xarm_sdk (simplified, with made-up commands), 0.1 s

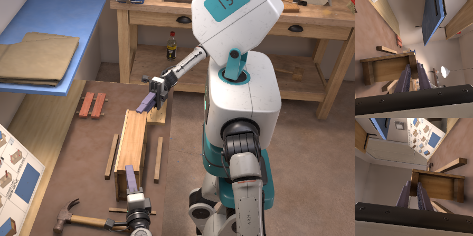R 379 -104 1003, 37 93 0, -1 1 -100, 20. L 380 190 1007, 26 -96 -1, 0 -1 100, 20. Base. Camera 250 1005 1974, -1 -75 -66, -100 -4 6
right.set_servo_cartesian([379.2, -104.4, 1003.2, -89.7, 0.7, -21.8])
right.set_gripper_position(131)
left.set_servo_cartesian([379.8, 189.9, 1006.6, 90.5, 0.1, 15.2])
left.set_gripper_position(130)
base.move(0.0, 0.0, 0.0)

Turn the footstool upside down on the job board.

right.set_servo_cartesian([382.9, -102.2, 1024.5, -91.1, 3.5, -21.9])
right.set_gripper_position(0)
left.set_servo_cartesian([383.2, 191.0, 1026.8, 91.1, 3.2, 15.2])
left.set_gripper_position(0)
base.move(0.0, 0.1, 0.0)
